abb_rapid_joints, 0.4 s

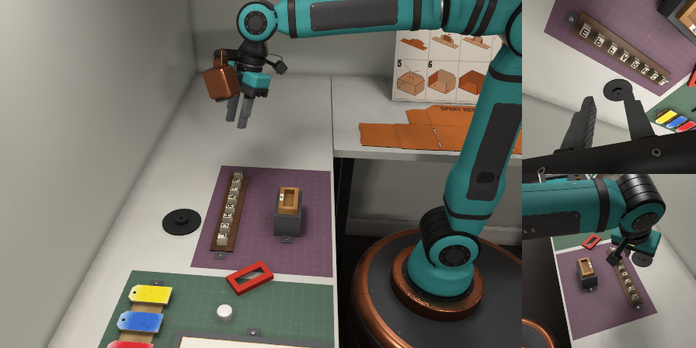R joints -12 -8 104 13 71 -50, 605 165 209, 17 26 -95, -86 51 -1, 32. Camera 258 1049 735, 25 -77 -58, -95 -30 -1
MoveAbsJ [-11.9,-7.7,103.7,13.3,71.4,-50.1], vmax, fine, tool0;
g_MoveTo 32.0;

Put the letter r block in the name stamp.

MoveAbsJ [-12.8,-5.3,103.7,16.7,74.4,-69.7], vmax, fine, tool0;
